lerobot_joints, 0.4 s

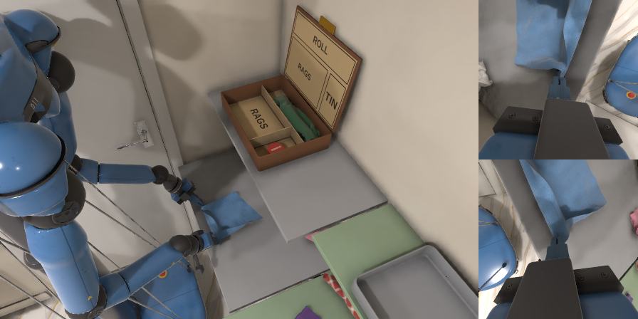R joints -28 -21 89 0 -31 -56, 368 -61 35, 54 29 -79, 84 -19 51, 2. L joints -7 -24 92 20 -35 -90, 366 136 36, 53 -26 -81, -85 -16 -51, 2. Torso joints 811. Base. Camera 303 -669 1196, 20 63 -75, 93 -36 -5
{"right_j1.pos": -28.2, "right_j2.pos": -20.5, "right_j3.pos": 89.1, "right_j4.pos": 0.2, "right_j5.pos": -30.8, "right_j6.pos": -55.9, "right_grip.pos": 2, "left_j1.pos": -7.2, "left_j2.pos": -23.8, "left_j3.pos": 92.0, "left_j4.pos": 19.7, "left_j5.pos": -34.9, "left_j6.pos": -90.5, "left_grip.pos": 2, "t1.pos": 811.0, "forward.pos": 0.0, "left.pos": 0.0, "turn_left.pos": 0.0}

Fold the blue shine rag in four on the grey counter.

{"right_j1.pos": -28.3, "right_j2.pos": -20.6, "right_j3.pos": 89.1, "right_j4.pos": 0.1, "right_j5.pos": -30.7, "right_j6.pos": -55.7, "right_grip.pos": 25, "left_j1.pos": -7.2, "left_j2.pos": -23.8, "left_j3.pos": 91.9, "left_j4.pos": 19.7, "left_j5.pos": -34.9, "left_j6.pos": -90.5, "left_grip.pos": 25, "t1.pos": 811.0, "forward.pos": -0.1, "left.pos": 0.0, "turn_left.pos": 0.0}
